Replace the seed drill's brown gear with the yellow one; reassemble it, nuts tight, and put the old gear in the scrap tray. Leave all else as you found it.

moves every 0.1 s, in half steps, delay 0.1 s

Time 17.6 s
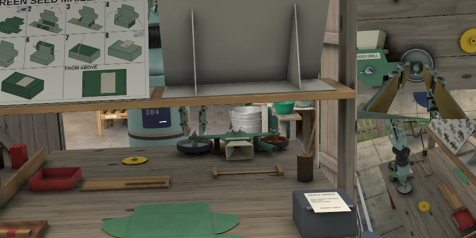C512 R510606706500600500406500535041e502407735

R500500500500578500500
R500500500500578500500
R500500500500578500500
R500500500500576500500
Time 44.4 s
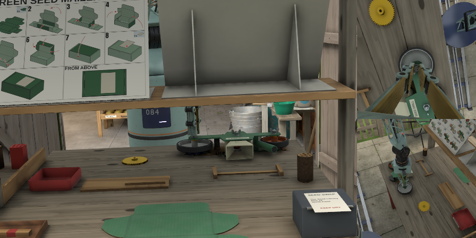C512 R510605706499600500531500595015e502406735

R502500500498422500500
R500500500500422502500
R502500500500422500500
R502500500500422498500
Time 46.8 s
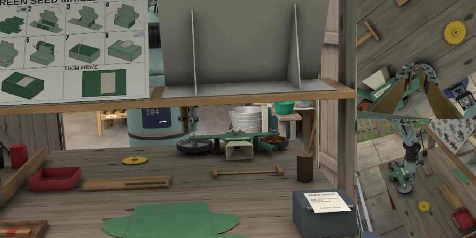C512 R505599689501600501428499570015e494406734

R488542457496524502500
R492562473496516500500
R495576484496508500500
R497570494
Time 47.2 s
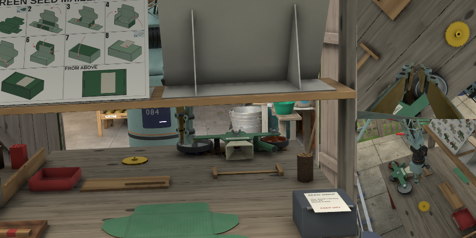C512 R502608680500600501442499581015e493415724

R500552500
R500532502
R500520500
R500510502
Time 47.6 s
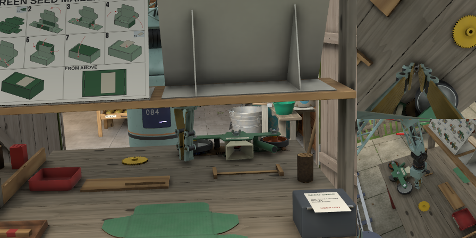C512 R502621679500600500443500582015e495424717

hold
hold
R500502500502500500517
hold
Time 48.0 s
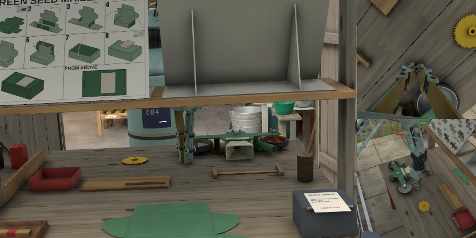C512 R502622679500600499443501582015e495425716

hold
R500500500
hold
hold
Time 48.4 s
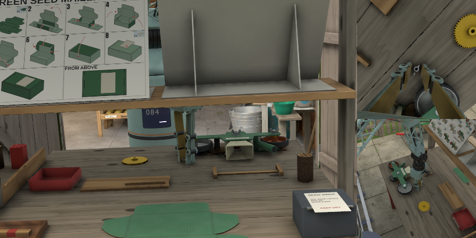C512 R502622679500600500443500582032e495426716

R500490500
R500470500
R504446502500502500500
R509428507
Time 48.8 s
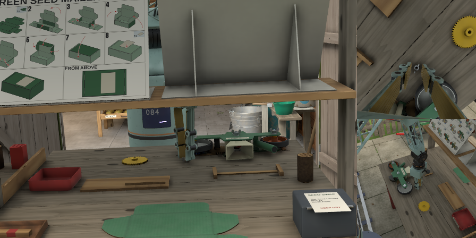C512 R502615679500600500443500582032e494420720

R519426512500504500500
R532436519500508500500
R550452526502512500500
R567468538502514500500
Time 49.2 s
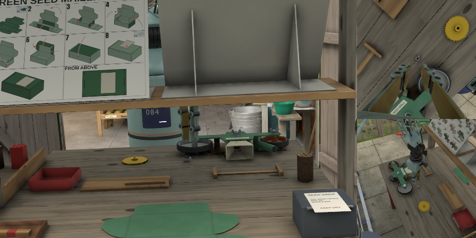C512 R508602682500600499447501585032e496411729

R576484545502516500500
R582496549502518500500
R582500549502518498500
R584500550502518498500
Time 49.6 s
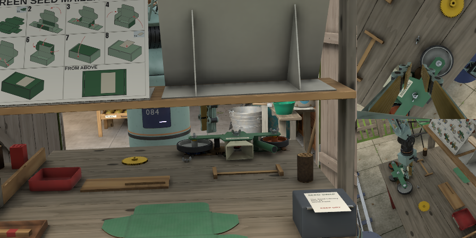C512 R525599692499600499459500591032e507407737

R582500549502518498500
R578502547502516498500
R565502538502514496500
R546500528502510496500
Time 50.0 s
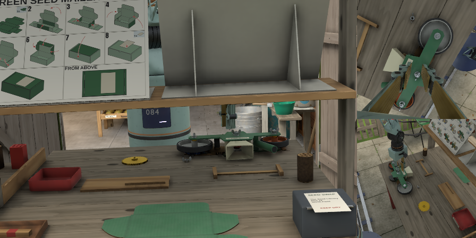C512 R542599703499600499471500596032e520406744

R527500516502506496500
R513502507
hold
hold
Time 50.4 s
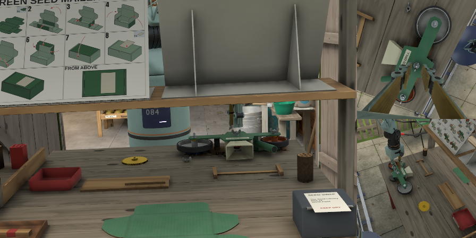C512 R547599706500600500475500597032e525406746

R500500500
hold
hold
R500514500
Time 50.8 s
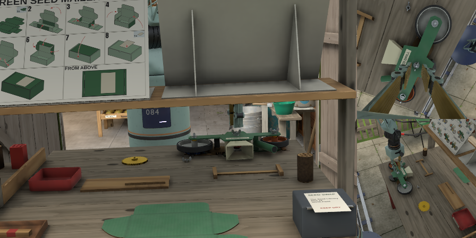C512 R547599706500600500475500597032e525406746

R500530500
R500534500
R500528500
R500516500
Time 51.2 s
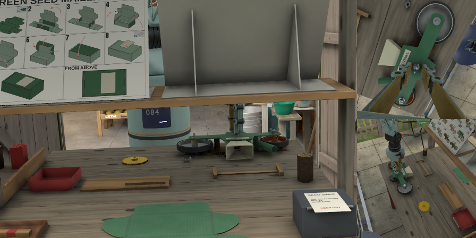C512 R547605706500600500475500597032e526409743

hold
hold
hold
R500500500500500500468
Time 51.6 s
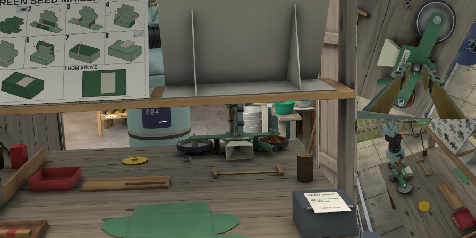C512 R547606706500600500475500597032e527411741

hold
hold
hold
hold
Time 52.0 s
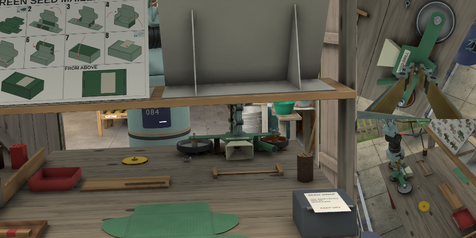C512 R547606706500600500475500597015e527411741

hold
R500500500500496500500
R500500500500470500500
R500500500500442500500
R500500500500430500500
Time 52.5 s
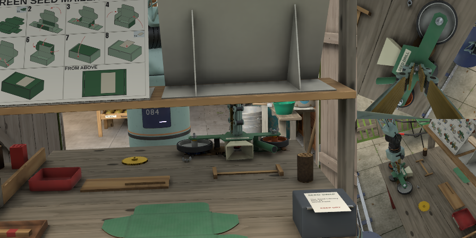C512 R547606706500600500466500594015e527411741

R500500500498428500500
R500500500498428500500
R500500500500428500500
R500500500500430500500
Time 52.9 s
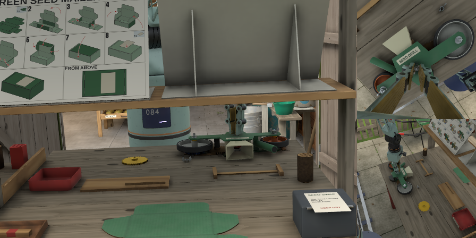C512 R547606706500600500422500563015e527411742

R500500500500430500500
R500500500500428502500
R500500500500428500500
R500500500500432500500
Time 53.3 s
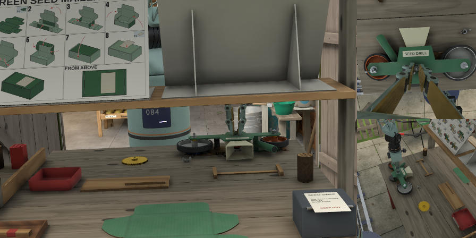C512 R547606706500600500401500513015e527411742

R500500500500436500500
R500500500500460500500
R500500500500486500500
R502500500500498500500
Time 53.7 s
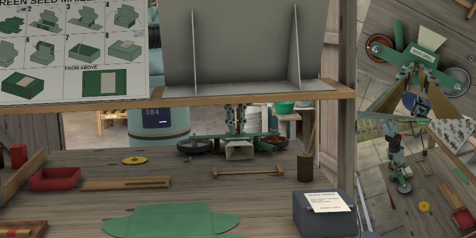C512 R547606706500600500405500470015e527411741

hold
hold
R500500500500506500526
R500500500500514500500
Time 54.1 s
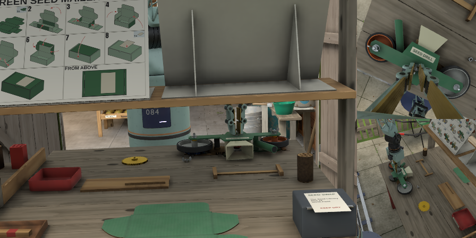C512 R547606706500600500405500469015e527411742

R500500500500526500500
R500500500500538500500
R500500500500556500500
R502500500500572500500
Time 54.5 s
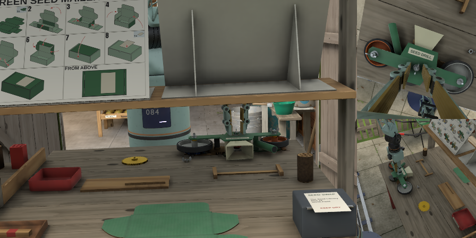C512 R547606706500600500401500488041e527411742

R500500500500576500500
R500500500500578500500
R500500500500578498500
R500500500500578498500
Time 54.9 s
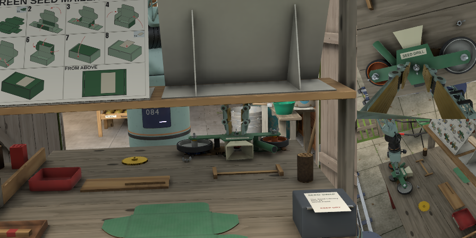C512 R547606706500600500410500544041e527411742

R500500500500578500500
R500500500500578500500
R500500500500576500500
R498500500500576500500
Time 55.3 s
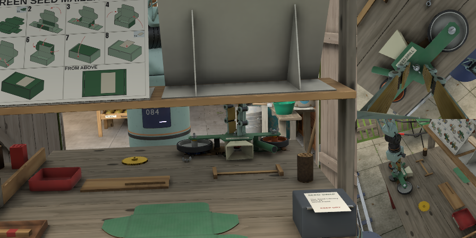C512 R548606706500600500451500587041e527411742

R500500500500578500500
R500500500502578500500
R500500500502578500500
R500500500500578500500
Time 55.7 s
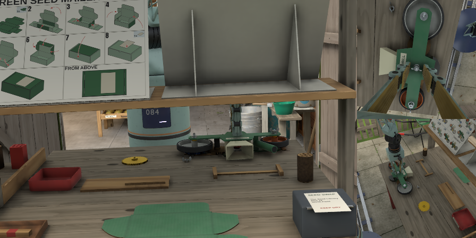C512 R547606706500600500516500599041e527411741

R500500500500578500500
R500500500500578500500
R500500500500576500500
R502500500500576500500
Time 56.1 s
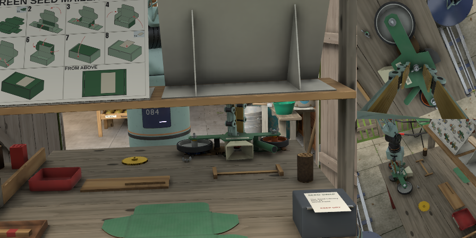C512 R547606706500600500570500572041e527411741

R500500500500578500500
R500500500500578500500
R500500500500578500500
R500500500500578500500
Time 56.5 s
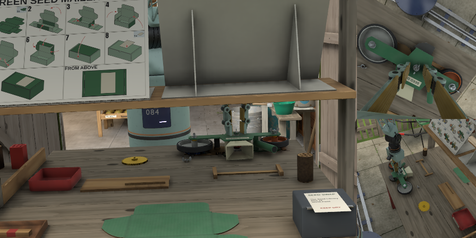C512 R547606706500600500598500520041e527411741

R500500500500578500500
R500500500500578500500
R500500500500576500500
R500500500500578500500
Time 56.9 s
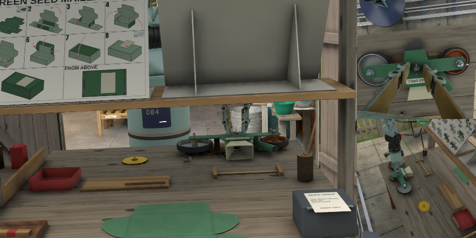C512 R547606706500600500594500467041e527411741

R500500500500578500500
R500500500500576500500
R500500500500578500500
R500500500500578500500
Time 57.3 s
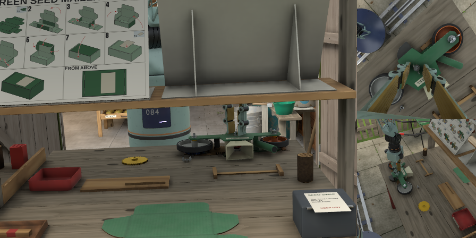C512 R547606706500600500559500420041e527411741

R500500500500578500500
R500500500500578500500
R500500500500578500500
R500500500500576500500
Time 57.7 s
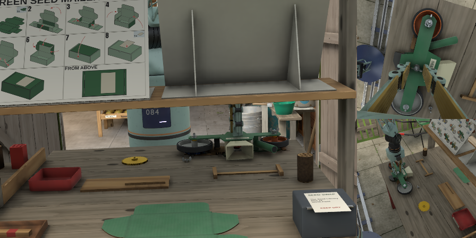C512 R547606706500600500495500400041e527411741

R500500500500576500500
R500500500498578500500
R500500500498578500500
R500500500500568500500
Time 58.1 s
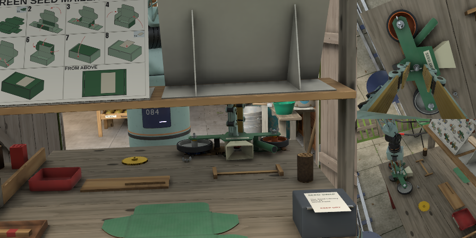C512 R547606706500600500445500416041e527411741

R500500500500538500500
hold
hold
hold
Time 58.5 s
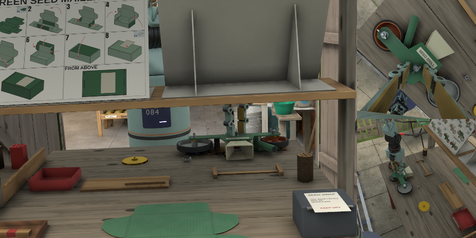C512 R547606706500600500422500438041e527411742

R500500500500500500460
hold
hold
hold
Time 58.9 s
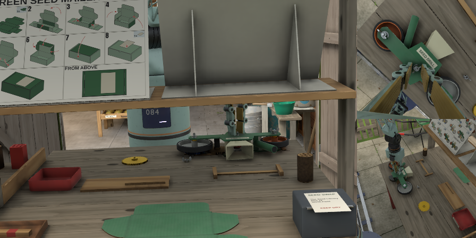C512 R547606706500600500422500438024e527411742

hold
hold
R500500500500488500500
R500500500500458500500
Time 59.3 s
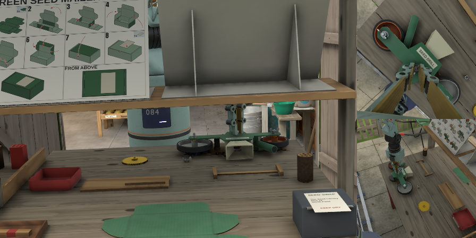C512 R547606706500600500422500437015e527411742

R500500500500430500500
R500500500500420500500
R500500500500420500500
R500500500500420500500
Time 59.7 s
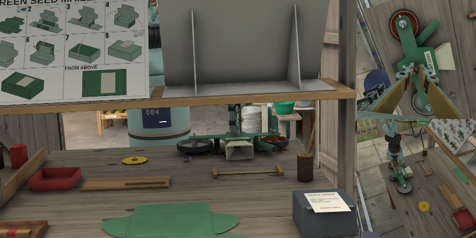C512 R547606706500600500472500404015e527411741

R502500500500418500500
R502500500500418500500
R500500500500420500500
R500500500500420500500
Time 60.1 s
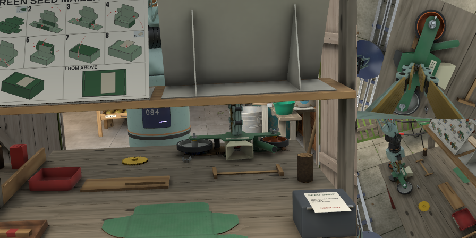C512 R547606706500600500526500403015e527411741

R500500500500420500500
R502500500500420500500
R502500500500418502500
R500500500500418500500
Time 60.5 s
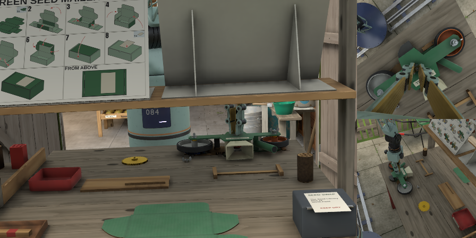C512 R547606706499600500582501443015e528411742

R500500500500418498500
R500500500500420500500
R500500500500420502500
R500500500500418500500
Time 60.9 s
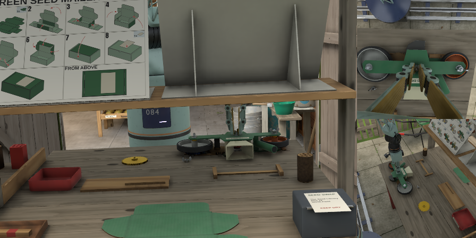C512 R547606706500600500600500494015e527411741

R500498500500418500500
R500500500500418502500
R500500500500420500500
R500500500500420500500
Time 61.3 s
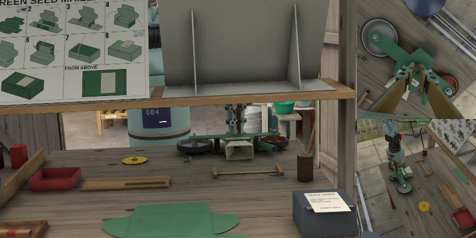C512 R547606706500600500580500560015e527411741

R500500500500418500500
R500498500500420500500
R500498500498420500500
R500500500500418500500
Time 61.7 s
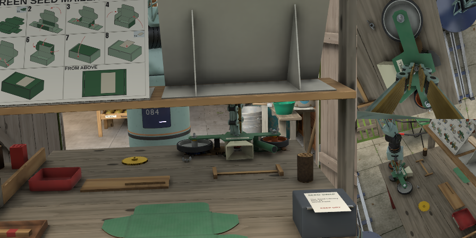C512 R547606706500600500529500596015e527411742

R500500500500420500500
R500500500498420500500
R500500500498420502500
R500498500500420500500
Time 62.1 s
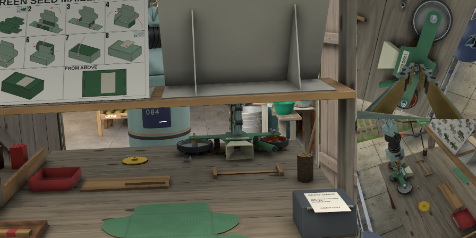C512 R547606706500600500475500597015e527411742

R500498500500418500500
R500500500500418500500
R500500500500420500500
R500500500500420500500
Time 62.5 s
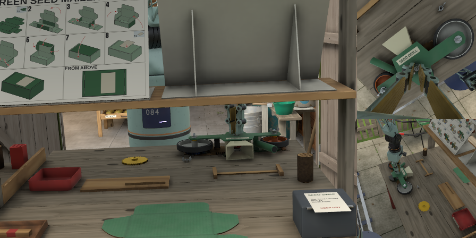C512 R547606706500600500418500558015e527411742

R500500500500418500500
R500498500500418500500
R500498500498418502500
R500500500500418500500
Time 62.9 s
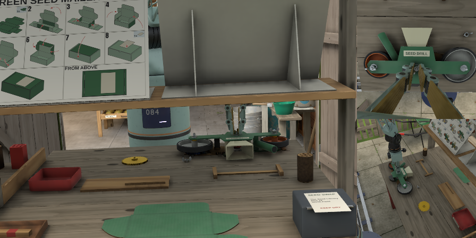C512 R547606706499600499400499498015e528411742

R500500500500430498500
R500500500500462500500
hold
hold
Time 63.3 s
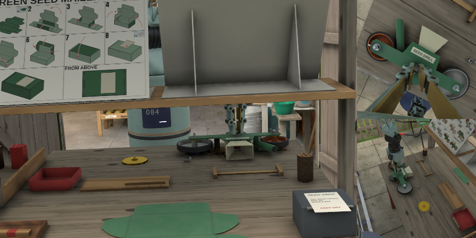C512 R547606706500600500406500466015e527411742

R500500500500506500526
R500500500500514502500
R500500500500526500500
R500500500500538500500
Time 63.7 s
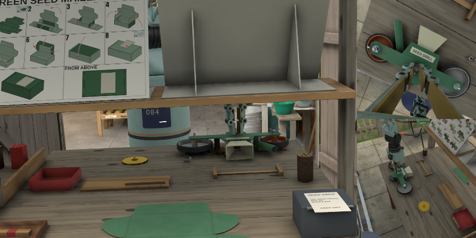C512 R547606706500600500403500476028e527411742

R500500500500556500500
R502500500500572500500
R500500500500578500500
R500500500500578500500
